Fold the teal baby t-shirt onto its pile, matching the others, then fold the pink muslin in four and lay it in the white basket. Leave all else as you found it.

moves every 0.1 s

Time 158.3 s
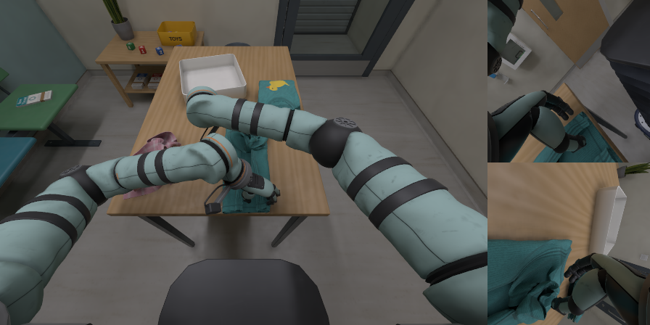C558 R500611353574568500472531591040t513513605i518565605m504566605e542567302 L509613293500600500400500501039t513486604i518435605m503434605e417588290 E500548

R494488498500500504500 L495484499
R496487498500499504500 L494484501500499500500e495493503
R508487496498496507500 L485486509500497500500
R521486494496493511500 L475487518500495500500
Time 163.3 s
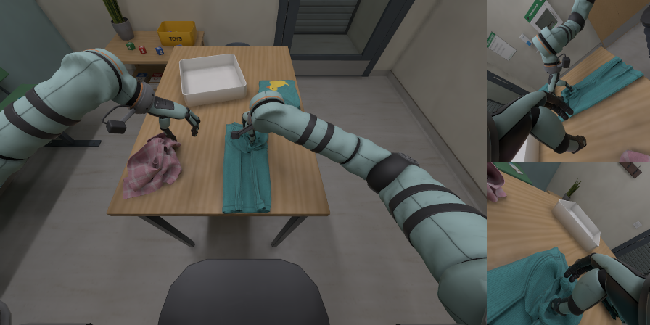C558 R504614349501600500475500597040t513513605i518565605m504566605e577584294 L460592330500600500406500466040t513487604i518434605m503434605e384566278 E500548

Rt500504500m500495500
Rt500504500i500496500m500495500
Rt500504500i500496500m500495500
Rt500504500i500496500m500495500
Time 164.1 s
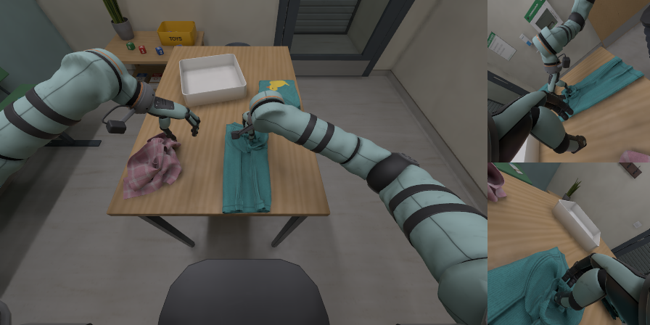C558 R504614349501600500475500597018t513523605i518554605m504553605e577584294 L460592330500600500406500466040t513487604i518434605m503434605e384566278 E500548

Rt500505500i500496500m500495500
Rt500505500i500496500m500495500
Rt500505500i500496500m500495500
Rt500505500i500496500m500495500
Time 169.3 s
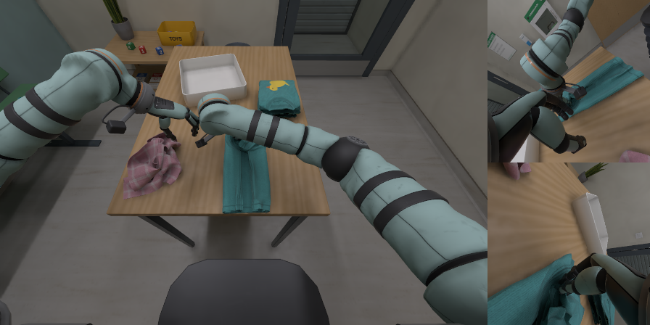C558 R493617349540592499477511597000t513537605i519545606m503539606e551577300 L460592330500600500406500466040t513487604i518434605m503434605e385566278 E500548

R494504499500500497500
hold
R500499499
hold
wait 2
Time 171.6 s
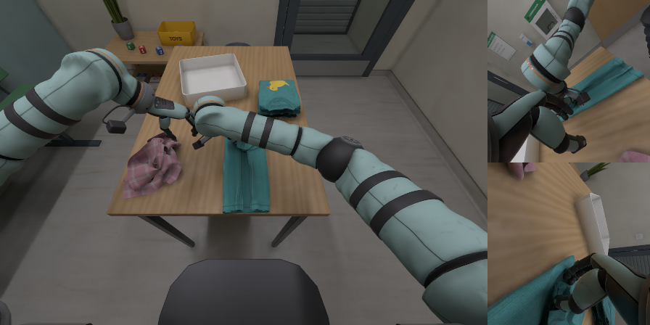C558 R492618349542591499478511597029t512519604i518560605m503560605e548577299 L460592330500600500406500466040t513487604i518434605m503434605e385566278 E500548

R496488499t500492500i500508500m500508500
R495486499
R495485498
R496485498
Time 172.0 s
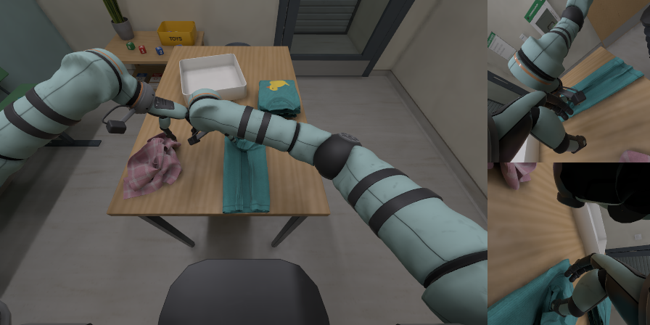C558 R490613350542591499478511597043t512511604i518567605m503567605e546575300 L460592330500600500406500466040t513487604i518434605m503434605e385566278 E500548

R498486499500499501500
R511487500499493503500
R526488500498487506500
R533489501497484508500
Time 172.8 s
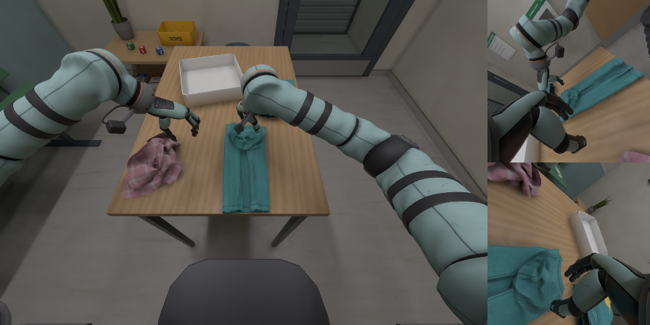C558 R507604351526596505444511582044t512511604i518568605m503567605e574576299 L460592330500600500406500466040t513487604i518434605m503434605e384566278 E500548

R533489501496484508500
R533489502496484508500
R533490502496484508500
R533490501496484507500
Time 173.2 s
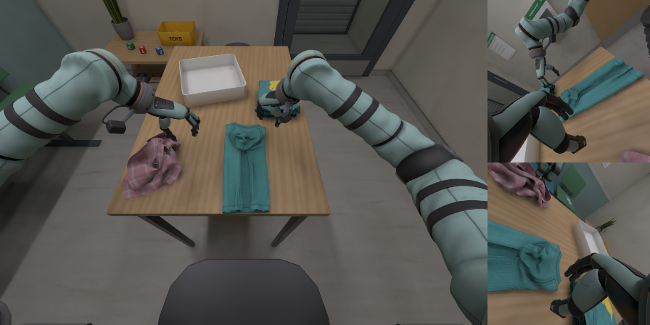C558 R519601352515599505427508568044t512511604i518568605m503567605e589576293 L460592330500600500406500466040t513487604i518434605m503434605e384567278 E500548

R532490501496484507500
R532490502496484508500
R530490502497486507500
R519493501498491504500
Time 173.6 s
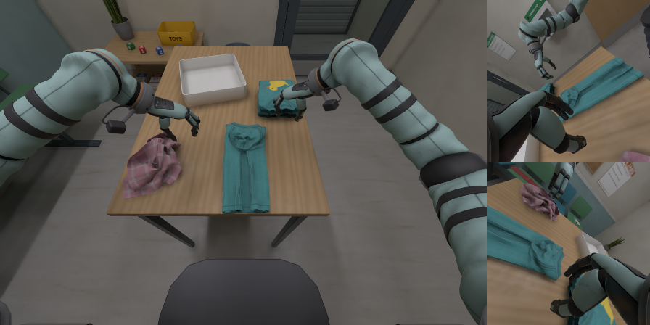C558 R534596353501600501411500546044t512511604i518568605m503567605e598575289 L460592330500600500406500466040t513487604i518434605m503434605e384566278 E500548

hold
hold
hold
hold
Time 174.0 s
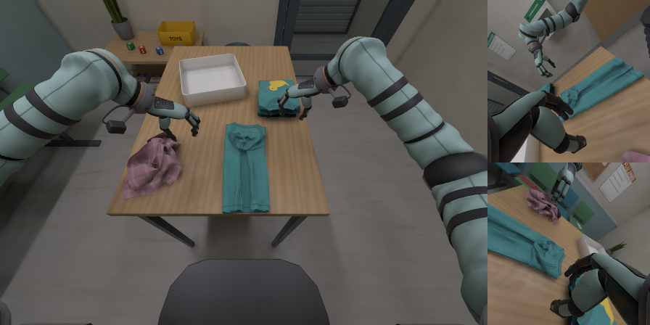C558 R535596353500600500410500543044t512511604i518568605m503567605e598574289 L460592330500600500406500466040t513487604i518434605m503434605e384566278 E500548

hold
R500499499
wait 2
R495502502500507502500 L507503509499492499500t500502500i500498500m500498500
R490506505499514503500 L514508519499485497500
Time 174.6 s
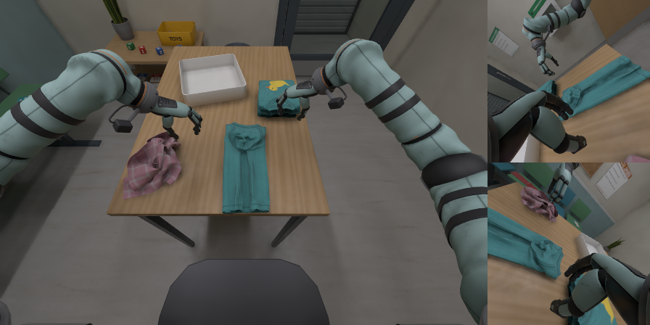C558 R534597354498600500413499550044t512511604i518568605m503567605e598575289 L462593333501600499409500459042t513488604i518434605m503433605e385567279 E500548

R489507506498516503500 L517509523499483497500
R489506506499516503500 L516509524499482497500
R489506505499516503500 L516509523499481497500
R489506505499517503500 L516509522499481497500
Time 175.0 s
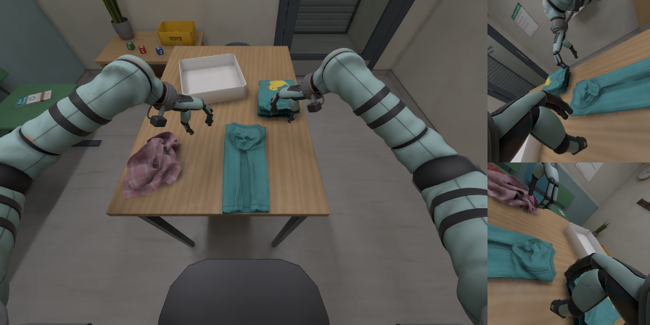C558 R529600356495600498426497567044t512511604i518568605m503567605e595578289 L468597342505600497421502438044t513489604i518433605m503432605e392571284 E500548

R489506505499517503500 L516508522500482497500e521513512
R489506505500516503500 L516509522500482497500
R489507505500516503500 L517509523500482497500
R489507506499516503500 L517509523500482497500
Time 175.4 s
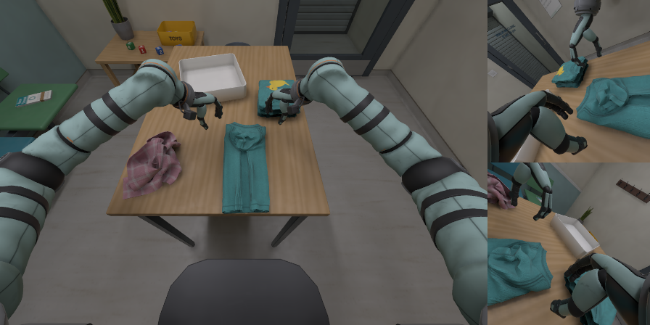C558 R524604360489599498448495585044t512511604i518568605m503567605e592580290 L477602353511599497443504418044t513489604i518433605m503432605e401575289 E500548

R489506506499516503500 L516509522499481497500
R489506505499516503500 L516509522499481497500
R489506505499516503500 L516509522500482497500
R489507505499515503500 L516510521500483497500
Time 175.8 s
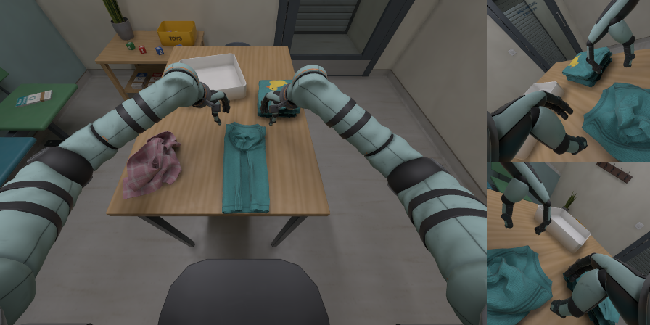C558 R518608363484599499470496595044t512511604i518568605m503567605e587583291 L483607364516599498468504405044t513489604i518433605m503432605e411577294 E500548

R492512502500509502500 L512512513500489498500
R495516500 L507516504501496500500
R496518499 L504518500
R497518499 L503517499
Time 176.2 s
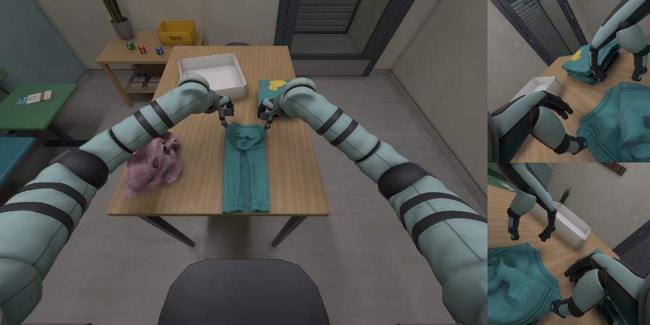C558 R516615363483598500475496597044t512511604i518568605m503567605e583587290 L486615366517599500474504403044t513489604i518433605m503432605e417581295 E500548

R498513499 L502513499
R500508499 L501509499
R501507499 L500507499
R500507499 L500506498
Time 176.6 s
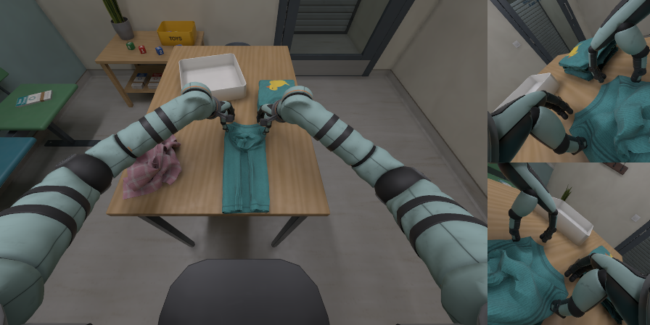C558 R516620363483598500475495597044t512511604i518568605m503567605e582589289 L487620366517599500474504403044t513489604i518433605m503432605e418583294 E500548

R500506499 L500506499
R500505499 L500506499
R500503499
L500501499
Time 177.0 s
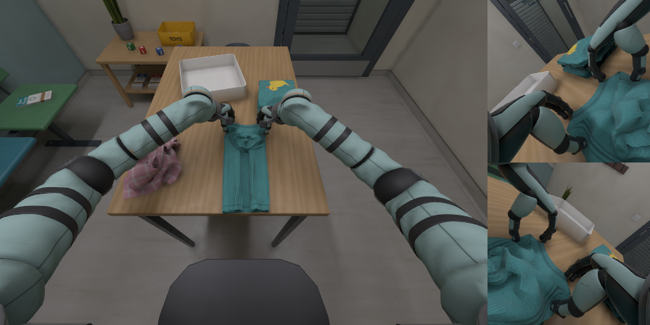C558 R516622364483598500475495597044t513511604i518568605m503567605e582590289 L487622367517599500474504403043t513488604i518433605m503432605e418585294 E500548

Rt500500501 Lt500501500
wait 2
Rt500503500i500497500m500497500 Lt500498500i500503500m500503500
Rt500505500i500495500m500495500 Lt500495500i500505500m500505500
Ri500495500m500495500 Li500505500m500505500
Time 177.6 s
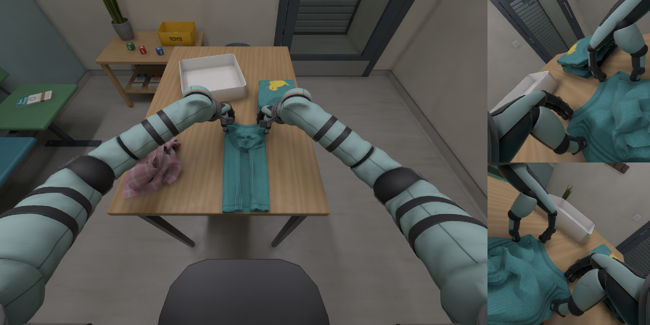C558 R516622364483599500475496597041t513512604i518565606m503565605e582589290 L487622367517599500474504403040t513488604i518435605m503435605e419584294 E500548

Ri500495500m500495500 Li500505500m500505500
Rt500505500i500494500m500495500 Lt500496500i500505500m500505500
Ri500494500m500495500 Li500505500m500505500
Ri500494500m500495500 Lt500496500i500505500m500505500
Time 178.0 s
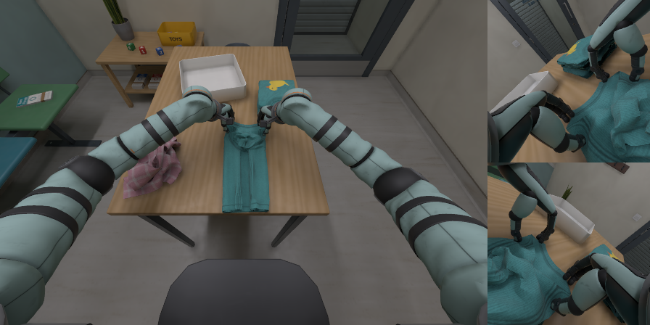C558 R516622364483599500475496597034t513513605i518558606m504559605e582589290 L487622367517599500474504403032t513485604i518441605m503441605e419584294 E500548

Rt500505500i500494500m500495500 Lt500496500i500505500m500505500
Rt500506500i500494500m500495500 Lt500496500i500505500m500505500
Ri500494500m500495500 Lt500495500i500505500m500505500
Rt500506500i500494500m500495500 Li500505500m500505500
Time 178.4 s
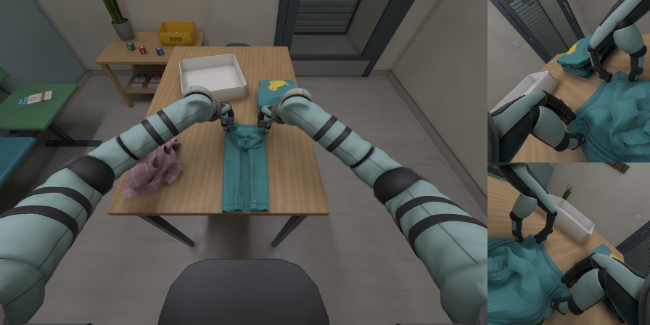C558 R516622364483599500475496597026t513514605i518551606m504553605e582589290 L487622367517599500474504403023t513482604i518447605m503447605e419584294 E500548

Rt499507500i500494500m500495500 Lt499495500i500505500m500505500
Rt499507500i500494500m500494500 Lt499495500i500506500m500505500
Rt499503500i500493500m500494500 Lt499494500i500506500m500506500
Ri500493499m500494500 Lt499494500i500506500m500506500
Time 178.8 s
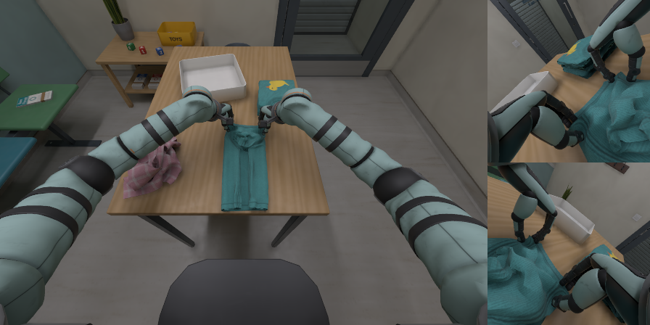C558 R516621364483599500475496597018t513516605i518545606m503547606e582589290 L487622367517599500474504403014t513479605i518453606m503452606e419585294 E500548

Ri500493498m500494499 Lt499494500i500507500m500506500
Rm500493499 Lt499493499i500507498m500506499
Rm500494499 Lt499496499i500506498m500507499
Rt500513498i499496499m500498499 Lt501483495i499509496m501506497
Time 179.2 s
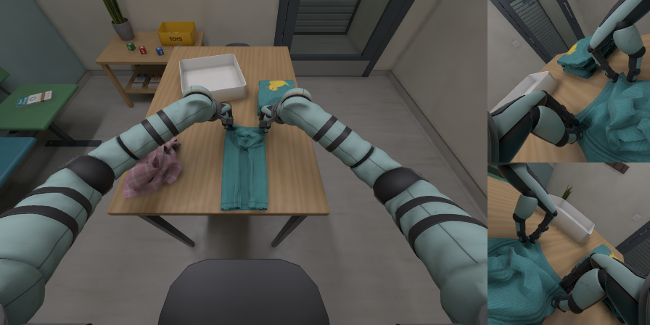C558 R516621364483598500475496597012t513516605i518539604m503541606e582589290 L487622367517599500474504403004t513476605i518462604m503458606e419584294 E500548

Rt501527493i498488494m501494496 Lt503471488i498514492m501510494
Rt503538485i497481488m501490493 Lt505462481i497520488m501513492
Rt503535483i497480487
Rm500491495
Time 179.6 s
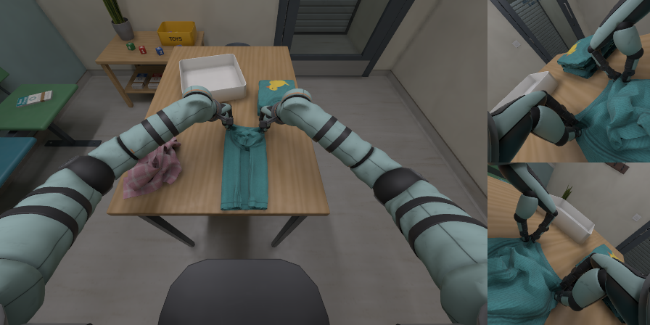C558 R516622364483598500475496597001t514524604i517537604m504537603e582590289 L487622367517599500474504403000t513473604i518461605m505460605e419584294 E500548

Rt503534483 Li497523486
Rt503534483m501491495 Lt504464481m500513492
Rt503535483m501490494
hold
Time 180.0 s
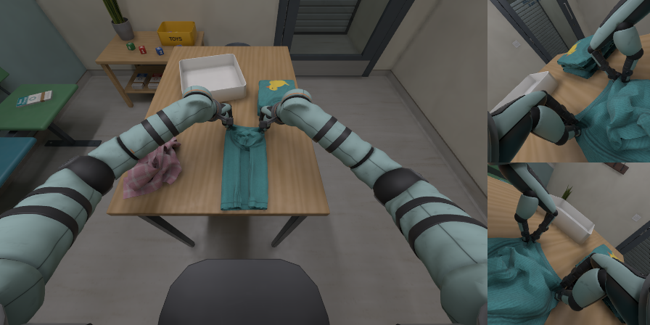C558 R516622364483598500475495597000t514525604i518537604m504537603e582590289 L487622367517599500474505403000t513472604i518460605m504460605e419584294 E500548

Lm501513492
Rt503536482 Li496524485
hold
hold
Rm502490494
Lm502512493
Lt504464481
hold
hold
Lt504463480
Lm502512492
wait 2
R500497499 L500496499
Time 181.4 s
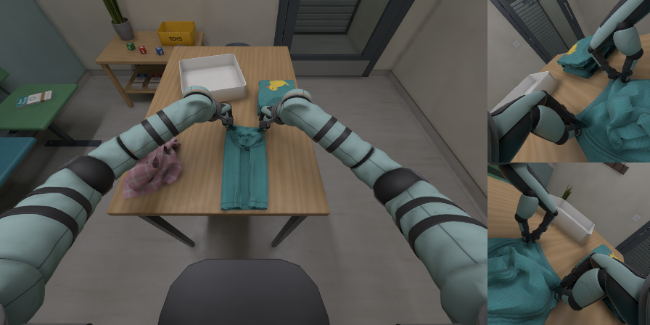C558 R516622364483598500475495597000t514525604i518538604m503536604e582590289 L487621367517599500474505403000t514472604i518460605m503462605e419584294 E500548

R500493499 L500492498
R500490499 L500489498
R500488498i496478486 L499487498
R500487497 L499487498
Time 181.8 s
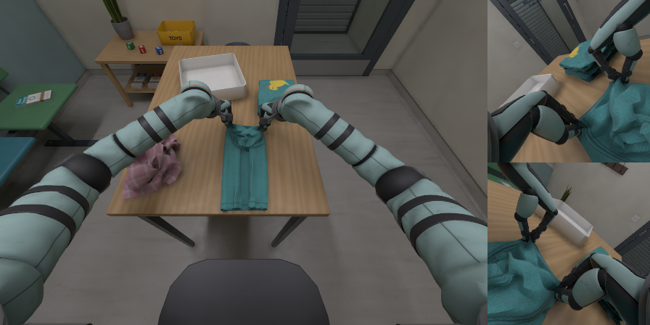C558 R516618363483598500475495597000t514525604i518538604m503536604e583588289 L487617366517599500474504403000t514471604i518460605m503462605e418583294 E500548

R500487497 L500488498
R500488498t503536482 L501488498
R500488497 L500488497
R500485493501499500500 L500485493501501500500
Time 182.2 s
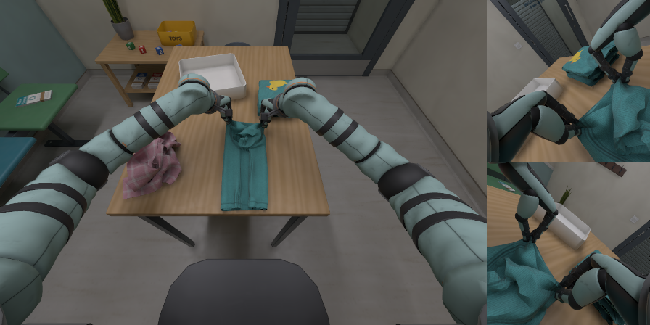C558 R516613362483598501475495597000t515526604i518538604m503536604e583587290 L487612365517599500474505404000t514471604i518460605m503462605e417581294 E500548

R500481489502499500500 L500482488502502500500
R500480486503499500500 L500480486503502500500
R500480486503498500500 L500480486503502500500
R500480486502498500500 L500480486502502500500
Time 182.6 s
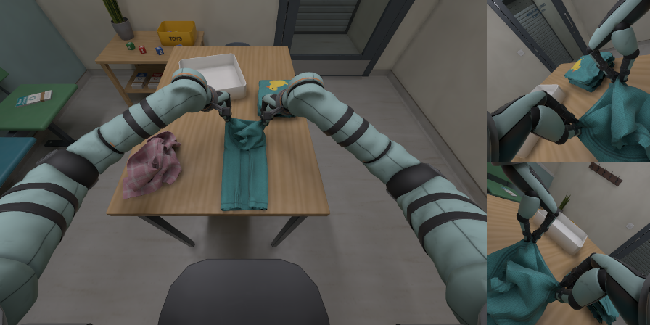C558 R516605357483598505473491596000t515526604i518538604m503536604e587585290 L487604360517598504471509405000t514471604i518460605m503462605e413579294 E500548

R500482487502498500500 L500481487502502500500
R500488492 L499488492
L500495497
hold
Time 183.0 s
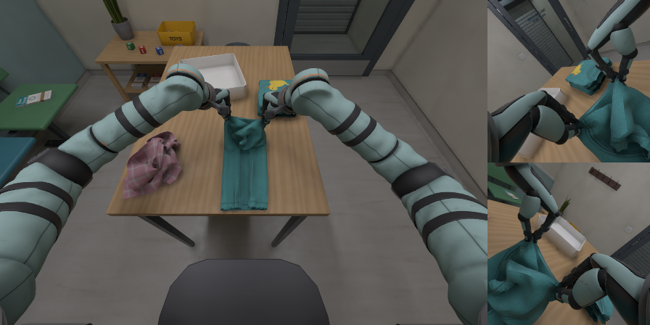C558 R516601354483598506471489595000t515526604i518538604m503536604e589584290 L487600357517598505470510405000t514471604i518460605m503462605e411578294 E500548

hold
R500495492 L500495492
R499490485501499500500 L500490485502501500500
R500489483502499499500 L500489483
